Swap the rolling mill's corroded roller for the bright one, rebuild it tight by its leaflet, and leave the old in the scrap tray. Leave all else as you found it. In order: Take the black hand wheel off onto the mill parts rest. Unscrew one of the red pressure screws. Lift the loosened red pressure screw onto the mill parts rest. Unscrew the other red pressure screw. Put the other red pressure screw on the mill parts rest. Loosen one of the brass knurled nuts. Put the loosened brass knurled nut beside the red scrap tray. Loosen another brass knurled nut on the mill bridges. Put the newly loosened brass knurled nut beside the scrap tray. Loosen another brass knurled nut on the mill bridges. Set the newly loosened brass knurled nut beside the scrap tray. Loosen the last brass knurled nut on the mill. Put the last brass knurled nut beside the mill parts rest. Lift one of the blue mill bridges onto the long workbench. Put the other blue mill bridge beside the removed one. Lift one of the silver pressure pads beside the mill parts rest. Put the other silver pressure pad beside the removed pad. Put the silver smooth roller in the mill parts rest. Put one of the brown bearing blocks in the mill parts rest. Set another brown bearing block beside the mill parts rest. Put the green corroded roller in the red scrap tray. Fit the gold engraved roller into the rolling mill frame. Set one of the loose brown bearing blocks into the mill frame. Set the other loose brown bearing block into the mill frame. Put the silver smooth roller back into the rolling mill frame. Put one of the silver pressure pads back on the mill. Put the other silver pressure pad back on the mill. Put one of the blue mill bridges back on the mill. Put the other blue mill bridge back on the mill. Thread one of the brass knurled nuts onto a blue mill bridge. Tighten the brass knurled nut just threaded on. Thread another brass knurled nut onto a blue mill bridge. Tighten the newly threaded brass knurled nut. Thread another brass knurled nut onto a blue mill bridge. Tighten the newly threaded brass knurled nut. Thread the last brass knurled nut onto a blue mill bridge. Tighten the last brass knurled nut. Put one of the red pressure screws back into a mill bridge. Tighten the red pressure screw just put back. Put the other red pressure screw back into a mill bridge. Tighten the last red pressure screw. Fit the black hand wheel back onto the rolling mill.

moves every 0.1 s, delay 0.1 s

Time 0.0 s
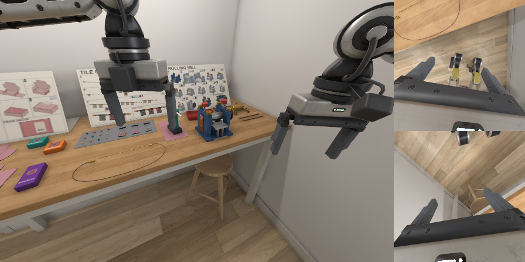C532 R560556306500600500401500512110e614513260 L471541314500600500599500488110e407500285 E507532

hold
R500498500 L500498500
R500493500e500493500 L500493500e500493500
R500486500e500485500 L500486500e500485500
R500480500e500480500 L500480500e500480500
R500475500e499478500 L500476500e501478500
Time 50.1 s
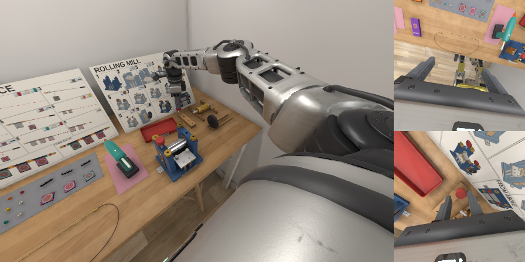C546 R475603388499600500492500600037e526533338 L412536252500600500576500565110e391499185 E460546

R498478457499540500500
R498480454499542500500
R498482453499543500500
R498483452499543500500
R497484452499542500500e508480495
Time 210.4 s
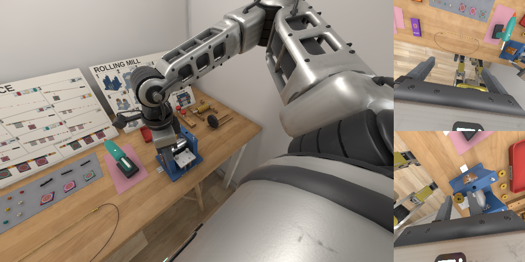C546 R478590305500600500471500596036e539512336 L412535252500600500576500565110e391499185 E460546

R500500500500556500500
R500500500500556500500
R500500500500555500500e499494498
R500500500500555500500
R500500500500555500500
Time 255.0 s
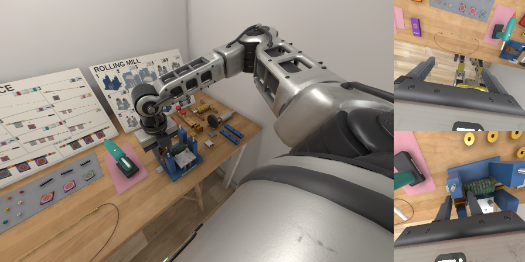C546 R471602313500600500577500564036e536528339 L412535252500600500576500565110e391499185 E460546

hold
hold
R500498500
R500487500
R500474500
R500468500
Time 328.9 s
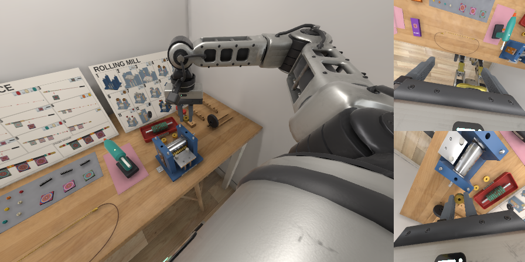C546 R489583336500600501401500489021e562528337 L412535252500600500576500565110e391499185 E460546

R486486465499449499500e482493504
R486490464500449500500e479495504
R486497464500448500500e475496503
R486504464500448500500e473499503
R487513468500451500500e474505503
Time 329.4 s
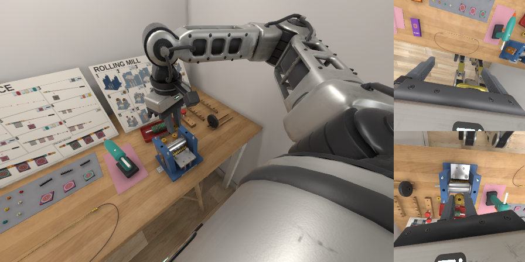C546 R482576317500600500453500411021e551524339 L412535252500600500576500565110e391498185 E460546

R490524475500456500500e479511503
R494525484499468500500e487512502
R497516493499485500500
R499507499
hold
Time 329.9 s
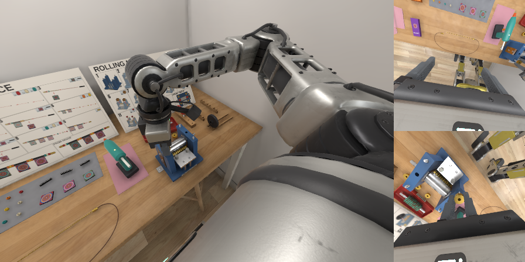C546 R478585305500600500519500402021e541529340 L412535252500600500576500565110e391499185 E460546

hold
R501500500
hold
R500501500500498500500
R500502500501494500500
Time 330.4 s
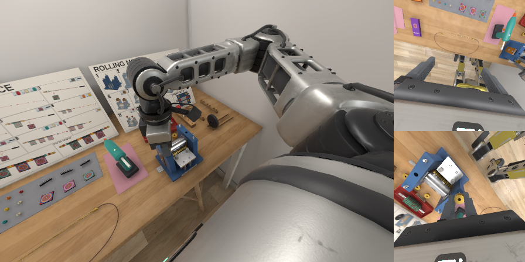C546 R478586305500600500519500402021e541529340 L412535252500600500576500565110e391499185 E460546

R500504500501493500500
R500505500500496500500
R500505500
R500506500
R500505500
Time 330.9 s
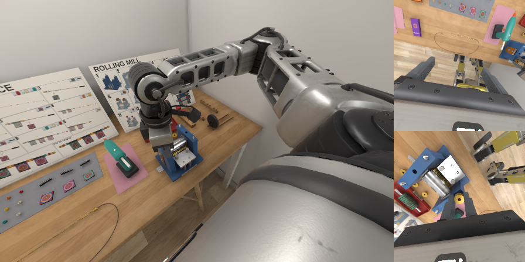C546 R478588305500600500526500403021e541530340 L412535252500600500576500565110e391499185 E460546

R500502500
hold
hold
R500501500500522500500
R500501500500545500500
R500501500500554500500e500497500
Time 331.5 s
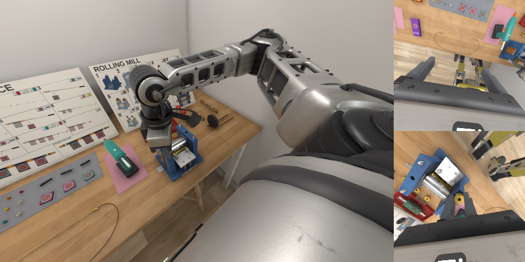C546 R478589305500600500504500400021e541531340 L412535252500600500576500565110e391499185 E460546

R500501500500555500500
R500501500500555500500
R500501500500554500500
R500501500500554500500
R500501500500555500500e500498500
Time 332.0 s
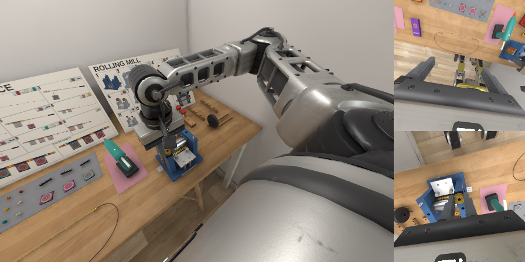C546 R478589305500600500412500452021e541530340 L412535252500600500576500565110e391498185 E460546

R500501500500555500500
R500501500500554500500
R500501500500554501500
R500501500500555501500e502497500
R500501500500555500500
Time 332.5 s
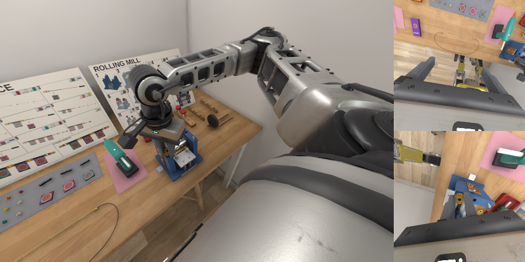C546 R478589305500600500409500541021e541530340 L412535252500600500576500565110e391498185 E460546

R500501500500554500500
R500501500500554500500
R500501500500554500500
R500501500500554500500e500499500
R500501500500554500500
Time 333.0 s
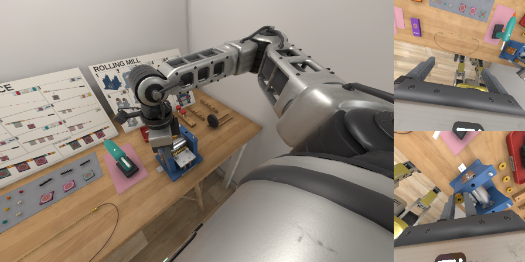C546 R478589305500600500487500599021e541529340 L412535252500600500576500565110e391498185 E460546

R500501500500554500500
R500501500500554501500e502499500
R500501500500554501500
R500501500500554500500
R500501500500554500500e500496500
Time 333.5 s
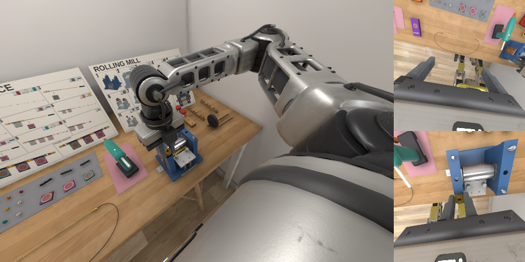C546 R478589305500600500577500563021e541529340 L412535252500600500576500565110e391499185 E460546

R500501500500554500500
R500501500500554500500
R500501500500554501500
R500501500500554501500
R500501500500550500500e500497500
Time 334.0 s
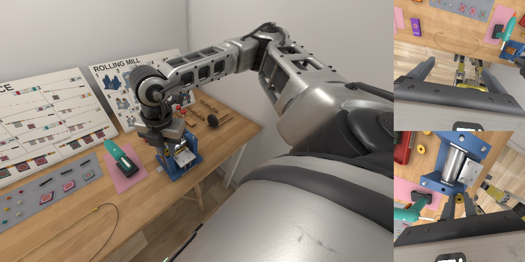C546 R478589305500600500595500468021e541528340 L412535252500600500576500565110e391498185 E460546

R500501500500531500500
R500501500500511500500
hold
hold
R500501500500477500515
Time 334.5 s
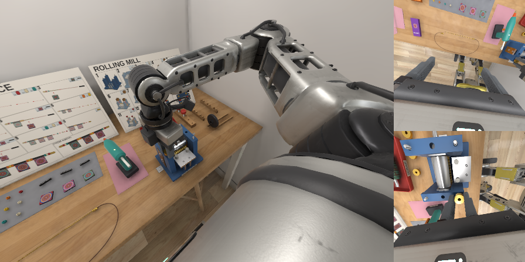C546 R478589305500600500576500435021e541527340 L412534252500600500576500565110e391498185 E460546

R500501500500455500500
R500500500500446500500
R500500500500446500500
R500500500500446500500e500501500
R500500500500446500500
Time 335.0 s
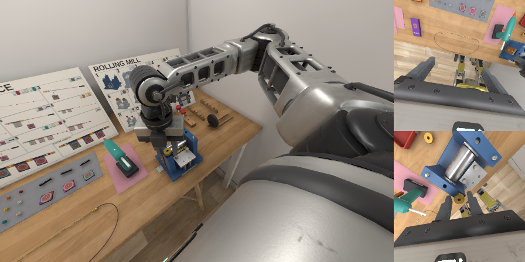C546 R478589305500600500599500512036e541528340 L412534252500600500576500565110e391498185 E460546

R500500500500446500500
R500500500500446500500e501498500
R500500500500446500500
R500500500500446500500
R500500500500446500500
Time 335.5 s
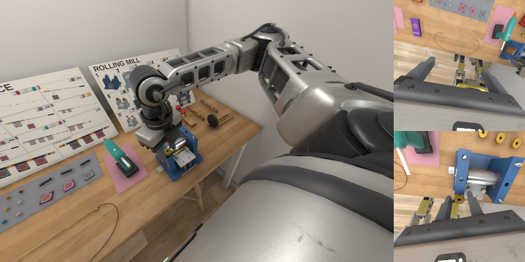C546 R478589305500600500542500591036e541528340 L412534252500600500576500565110e391498185 E460546

R500500500500446500500
R500500500500446500500e500499500
R500500500500446500500
R500500500500446500500
R500500500500446500500
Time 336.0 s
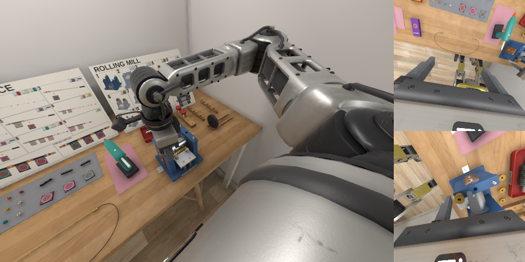C546 R478590305500600500444500583036e541529340 L412535252500600500576500565110e391499185 E460546

R500500500500446500500
R500500500500446500500e498499499
R500500500500446500500
R500500500500446500500
R500500500500446500500
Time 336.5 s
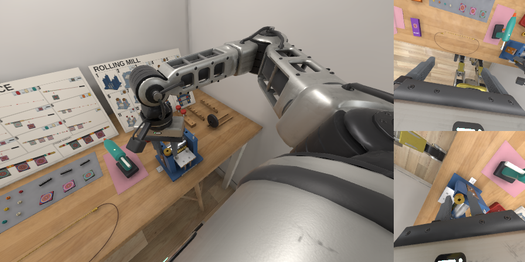C546 R478589305500600500400500496036e541530340 L412535252500600500576500565110e391498185 E460546

R500500500501446500500e499500500
R500500500501446500500
R500500500500446500500
R500500501500447500500e499499499
R500500501500447500500
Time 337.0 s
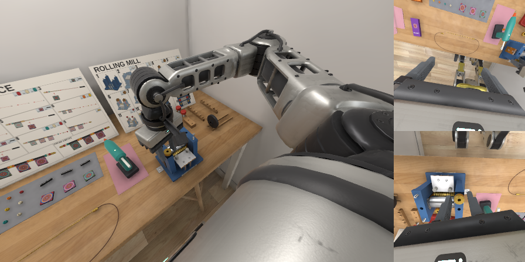C546 R478590305500600500459500409036e541531340 L412535252500600500576500565110e391499185 E460546

R500500500500446500500
R500500500500449499500
R500500500501468500500
hold
R500500500500499500500
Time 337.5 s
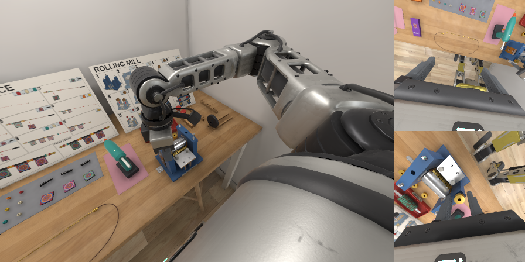C546 R478590305500600500526500404036e541531340 L412535252500600500576500565110e391499185 E460546

hold
R500500500500504500464
R500500500500522500500
R500500500500542500500e500497500
R500500500500552500500
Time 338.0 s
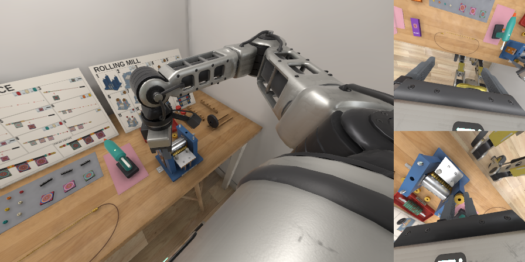C546 R478590305500600500504500400021e541531340 L412535252500600500576500565110e391499185 E460546

R500500500500554500500
R500500500500554500500
R500500500500554500500e500496500
R500500500500554500500
R500501500500554500500
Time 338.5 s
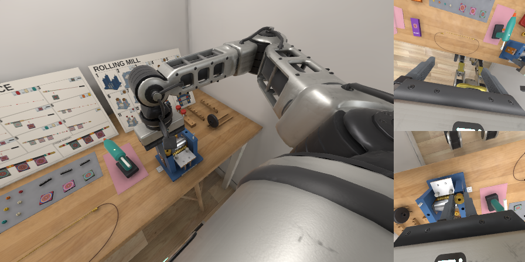C546 R478589305500600500417501444021e541530340 L412534252500600500576500565110e391498185 E460546

R500500500500554501500
R500500500500554501500
R500500500500554500500e500497500
R500500500500554500500
R500501500500554501500
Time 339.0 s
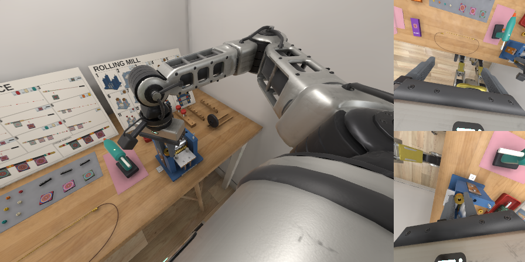C546 R478589305501600500409501540021e541529340 L412534252500600500576500565110e391498185 E460546

R500501500500554501500
R500500500500554500500
R500500500500554500500e500497500
R500500500500554500500
R500500500500554500500
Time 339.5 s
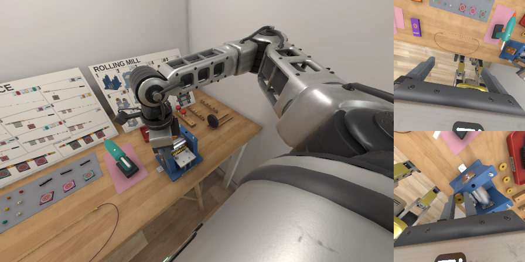C546 R478590305500600500486500599021e541530340 L412535252500600500576500565110e391499185 E460546

R500500500500554500500
R500501500500554500500e501496500
R500500500500554500500
R500500500500554500500
R500500500500554500500
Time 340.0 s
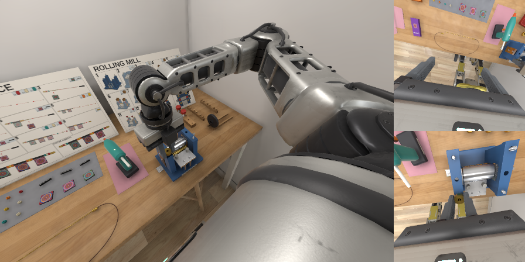C546 R478589305500600500583500556021e541528340 L412534252500600500576500565110e391498185 E460546

R500500500500554500500
R500500500500554500500
R500500500500554500500e500497500
R500500500500554500500
R500500500500550500500
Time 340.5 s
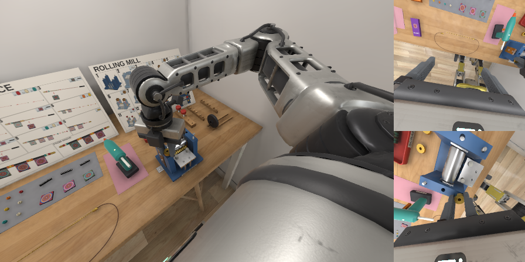C546 R478590305500600500595500468021e541528340 L412535252500600500576500565110e391499185 E460546

R500500500500531500500
R500500500500511500500
R500500500500502500500
hold
R500500500500496500515
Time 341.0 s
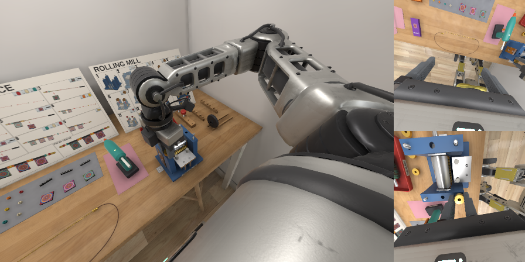C546 R478590305500600500576500435021e541528340 L412535252500600500576500565110e391499185 E460546

R500500500500477500500
R500500500500458500500e501498500
R500500500500448500500
R500500500500446500500
R500500500500446500500
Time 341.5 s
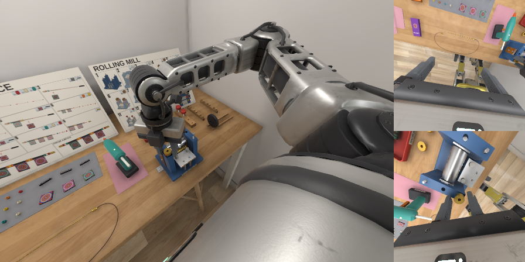C546 R478589305500600500600500493036e541528340 L412534252500600500576500565110e391498185 E460546

R500501500500446500500
R500500500500446501500e499499499
R500500500500446501500
R500500500500446500500
R500500500500446500500
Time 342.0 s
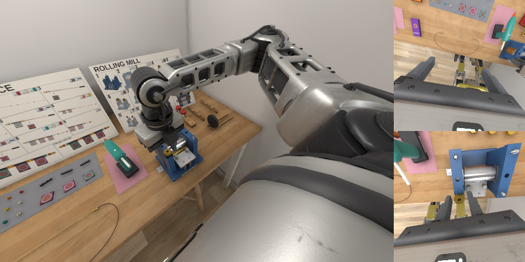C546 R478590305500600500558500581036e541529340 L412535252500600500576500565110e391499185 E460546

R500500500500446500500
R500500500500446500500e500498500
R500500500500446500500
R500500500500446500500
R500500500500446500500
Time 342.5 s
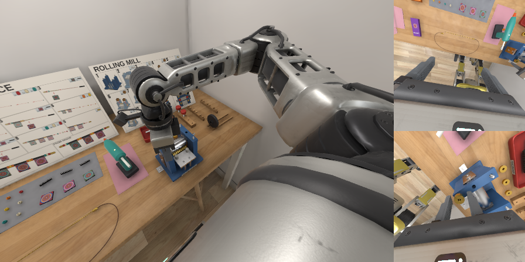C546 R478590305500600500462500592036e541529340 L412535252500600500576500565110e391499185 E460546

R500500500500446500500
R500500500500446500500e500498500
R500500500500446500500
R500500500500446500500
R500500500500446500500
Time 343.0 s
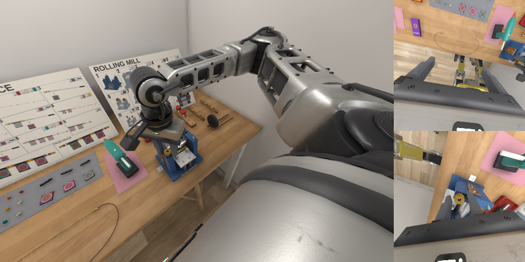C546 R478590305500600500401500516036e541530340 L412535252500600500576500565110e391498185 E460546

R500500500500447500500
R500500500500447500500e500499500
R500500500500446500500
R500500500500446500500
R500500500500446500500
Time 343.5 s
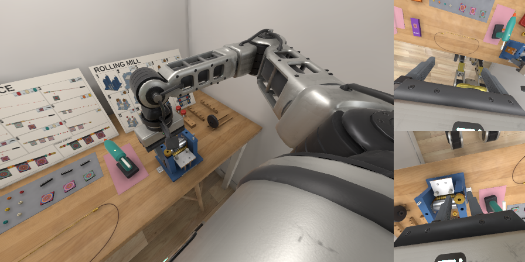C546 R478590305500600500434500425036e541531340 L412535252500600500576500565110e391499185 E460546

R500500500500446500500e501498500
R500500500500446500500
R500499500500450500500
R500500500500468500500
hold
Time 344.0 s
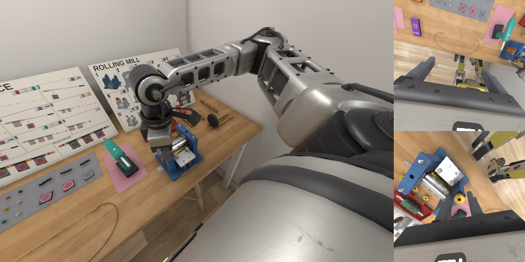C546 R478589305500600500523500403036e541530340 L412534252500600500576500565110e391498185 E460546

hold
hold
R500500500500523500464
R500500500500545500500
R500500500500553500500e500497500
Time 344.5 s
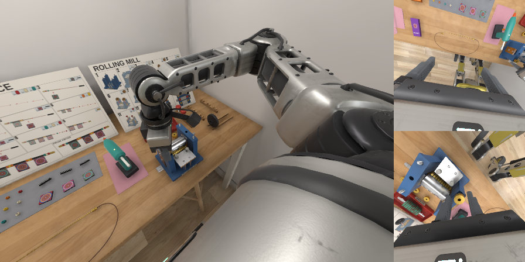C546 R478589305500600500504500400024e541530340 L412534252500600500576500565110e391498185 E460546

R500500500500554500500
R500500500500554500500
R500500500500554500500
R500500500500554500500e500497500
R500500500500554500500
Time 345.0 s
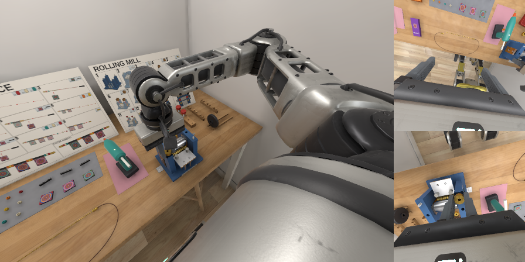C546 R478590305500600500418500443022e541531340 L412535252500600500576500565110e391498185 E460546

R500500500500554500500
R500500500500554500500
R500500500500554500500
R500500500500555500500e500498500
R500500500500555500500
